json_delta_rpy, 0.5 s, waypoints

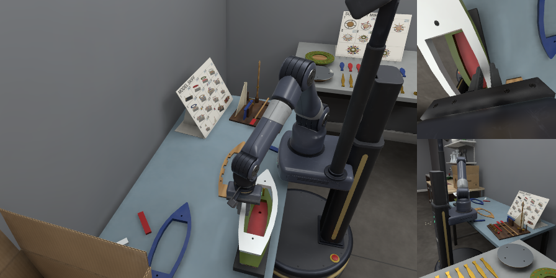R 270 462 910, 0 0 -100, 100 2 0, 17. Base. Camera 182 1120 1788, 22 -74 -64, -97 -26 -4

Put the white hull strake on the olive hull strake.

{"arm": {"position": {"x": 0.7, "y": 0.6, "z": -15.8}, "rotation": {"roll": 0.2, "pitch": 0.4, "yaw": -0.5}, "grip": 0.00}, "base": {"forward": 0.1, "left": 0.0, "turn_left": 0.0}}
